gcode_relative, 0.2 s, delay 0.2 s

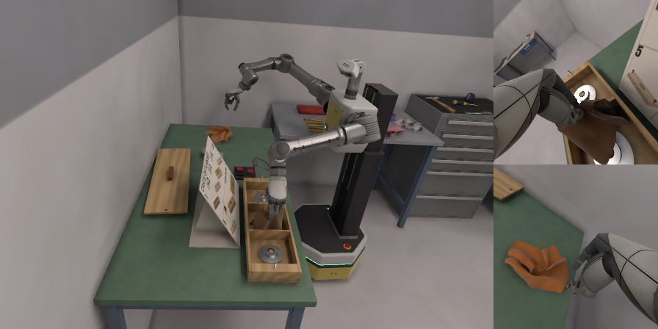R 674 -320 164, 0 -1 -100, 99 -17 0, 15, tips 15 29 134, 16 73 135, 7 47 80, -11 43 71. L 582 681 122, 0 0 -100, -6 -100 0, 0, tips 17 -43 133, 18 -59 134, 7 -49 68, -11 -46 60. Base. Camera 814 1566 866, -12 -85 -51, -99 10 7

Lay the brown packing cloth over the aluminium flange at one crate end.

T1 G91 G1 X0.0 Y0.0 Z0.0 A0.0 B0.0 C0.0 S15.0
T2 G91 G1 X1.1 Y13.1 Z-4.8
